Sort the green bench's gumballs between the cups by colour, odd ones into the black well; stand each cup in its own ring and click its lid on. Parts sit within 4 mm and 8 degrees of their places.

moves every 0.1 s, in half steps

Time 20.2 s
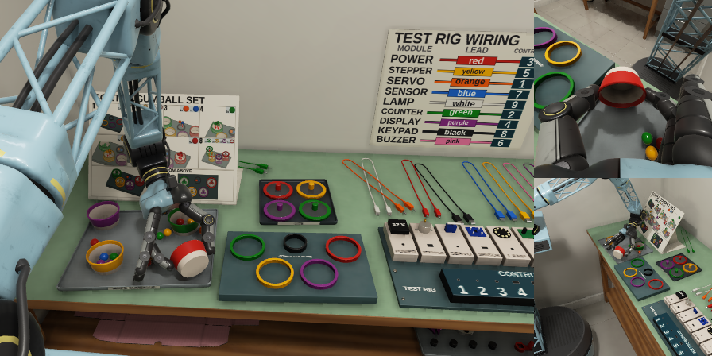C532 R455649416543559432416498445070t500451676i530606672m500544678r470606672e449512403

R503486497533494526500
R504484498533494526500
R504486498533494526500
R504490498533494526500
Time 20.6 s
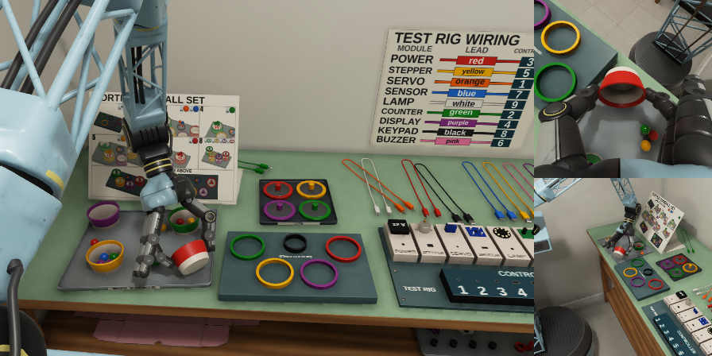C532 R455647416533580450419497441070t500451676i530606672m500544678r470606672e457494394

R506494500532494527500
R507496498532494527500
R506498497532494527500
R504500496532494527500
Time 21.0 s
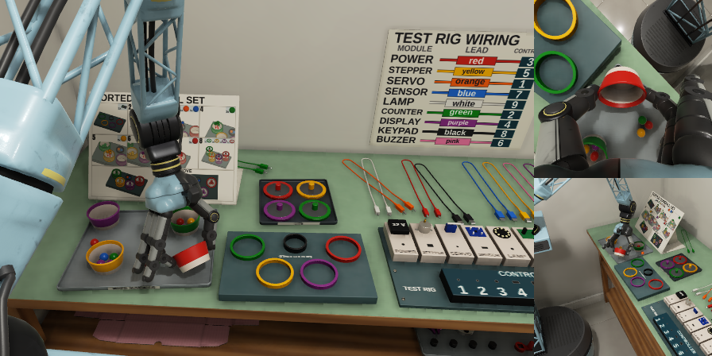C532 R456647416519594471423496436070t500451676i530606672m500544678r470606672e466482383

R504504496532492527500
R507506496531492529500
R507508496531494529500
R508510494529494530500
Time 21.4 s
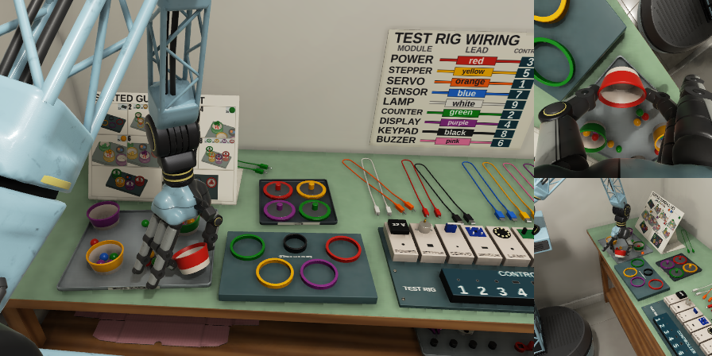C532 R457648416501600493427496432070t500451676i530606672m500544678r470606672e478475374

R505510494529494530500
R508512494529494530500
R507516496529492530500
R507516496526492528500
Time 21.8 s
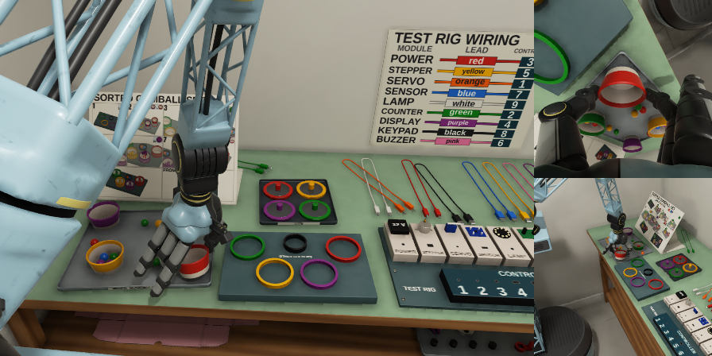C532 R457650415484598510431496428070t500451676i530606672m500544678r470606672e496477366

R505516494523494528500
R504512496519496524500
R506512497515498517500t500510499i500502498m500486498r500502498
R503510500510498510500t500504500i500501499m500494500r500501499
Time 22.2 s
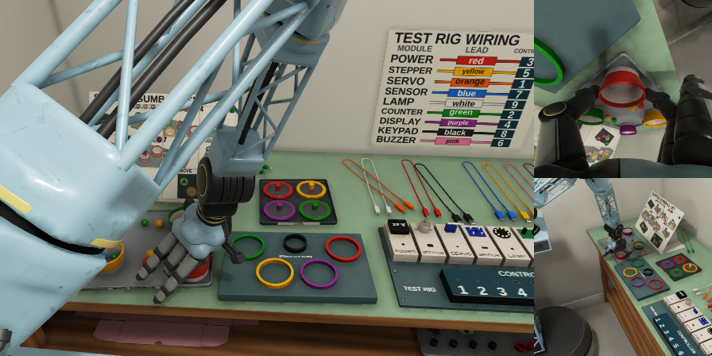C532 R458653415466591525435496424070t500451676i530605672m500544678r470605672e515486358

R499508501t500499500i500501500m500500501r500501500
R500506500m500501500
Rt500499500
Rt500499500m500500499
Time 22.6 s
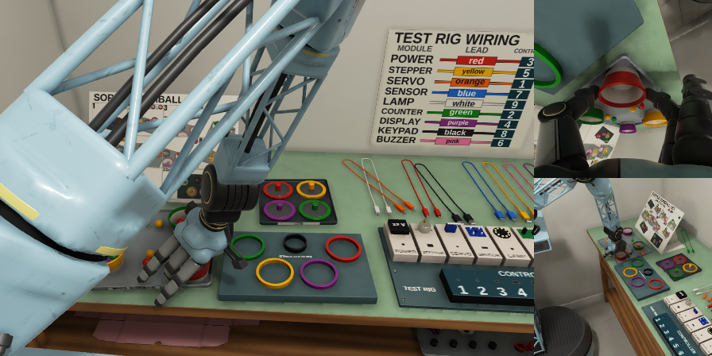C532 R457654415464590526435496424073t500449676i530605672m500546678r470605672e518489358

Rt500498500i500499501m500501500r500499501
Rt500494500i500503499m500507500r500503499
Rt500491500i500511492m500511500r500511492
R500498500t500489500i500513490m500512500r500513490
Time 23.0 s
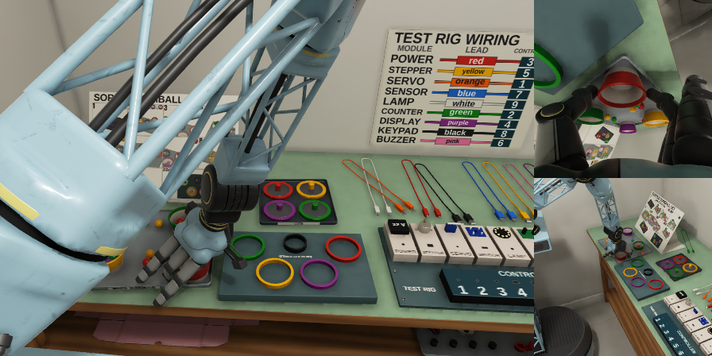C532 R458654415464590526435496424087t500443676i530610669m500554678r470610669e518489358

R500494500t500490500i500510493m500511500r500510493
R499484499t500494500
R494470500i500505496r500505496
R473460502t500504500i500508493m500499500r500508493
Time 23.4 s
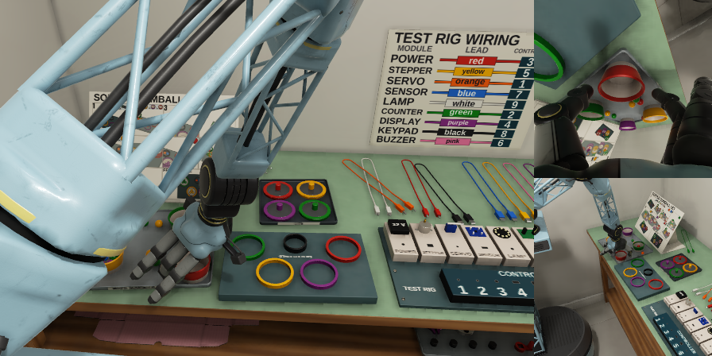C532 R457650415465590526435496424102t500436676i530618663m500562678r470618663e518486356

R437462506t500507500i500506495m500493500r500506495
R413472508t500503500i500505495m500499500r500505495
R410484511t500502500m500497500
R418492508499500501500m500496500
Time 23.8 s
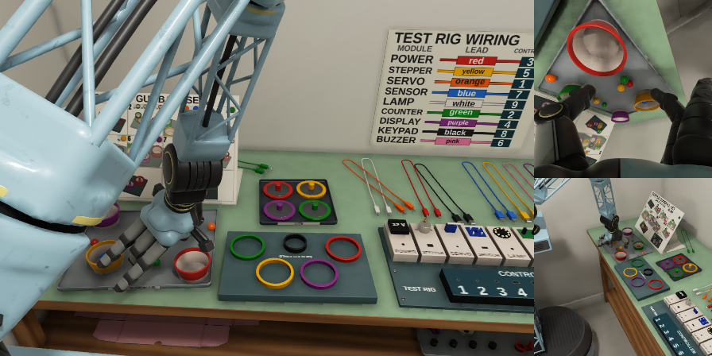C532 R442645416464590526435496424095t500440676i530621660m500558678r470621660e503478362

R420496507t500504500i500500499m500489500r500499500
R420498509t500501500i500505496m500499500r500505496
R417498509r500503497e411486539
R421498508m500505500r500503497e415488532
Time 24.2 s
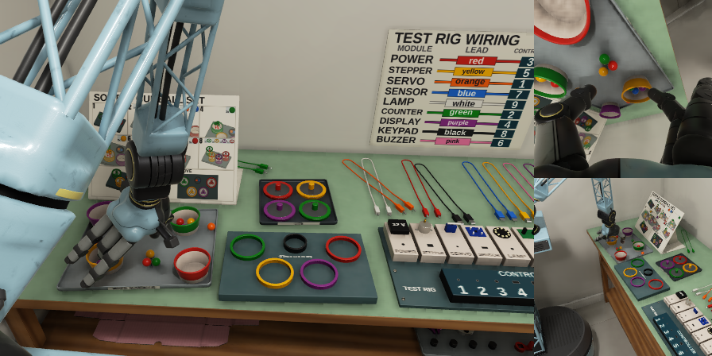C532 R423644418464590525435495424090t500442676i530622660m500555678r470619662e486476371

R427496508i500504496r500505496e420490526
R434496506r500503497e430492522
R444498504i500503497e441494516
R459500503i500503497r500505496e456496511
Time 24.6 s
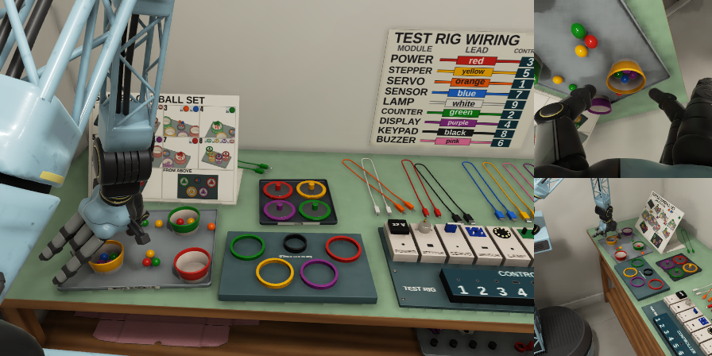C532 R411644419464590526435495424091t500442676i530622660m500556678r470617664e471474376

R473498502r500504497e472498506
R484498502e484498502
Rr500505496e493500502
Ri500503497r500504496
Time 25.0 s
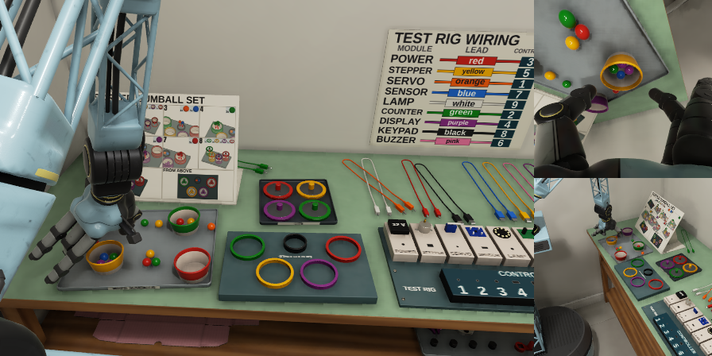C532 R408644420464590526435495424091t500442676i530621660m500556678r470622660e467474376

hold
Rr500503497
R503510500i500503497r500505496
R503526500
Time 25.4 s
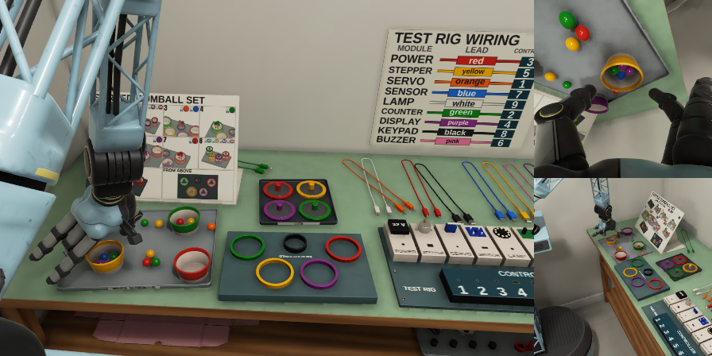C532 R408645420464590526435495424091t500442676i530619662m500556678r470623658e467474377

R503540500501500499500t500503500i500505495m500497500r500503497
R503544500t500504500m500495500
R501536499
R501524499t500504500m500495500
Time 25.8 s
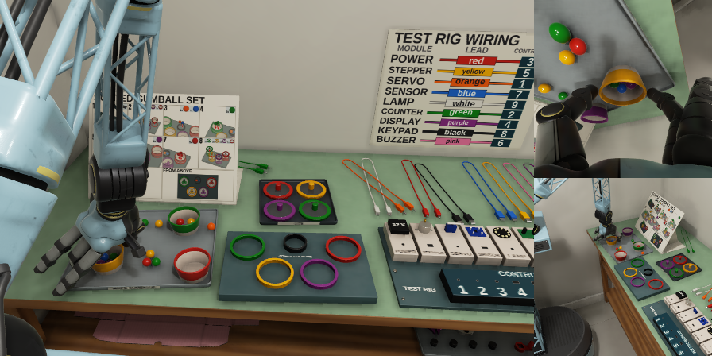C532 R408652420464590526435496424085t500444676i530619662m500553678r470625657e463480383

R500510500t500504500m500495500
Rt500504500m500495500
R500500500t500504500m500495500
Rt500505500m500495500
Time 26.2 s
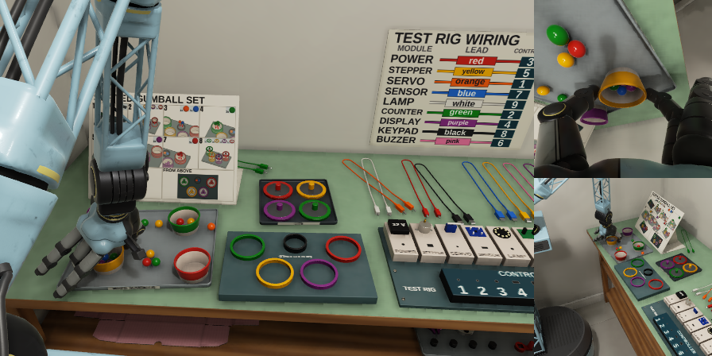C532 R408654420464590526435496424075t500449676i530619662m500547678r470625657e462481384

Rt500505500m500495500
Rt500501500m500498500
Rt500504499i500504497m500492499r500496503
R501494501499500499500t500508499i500499500m500486498r500493506
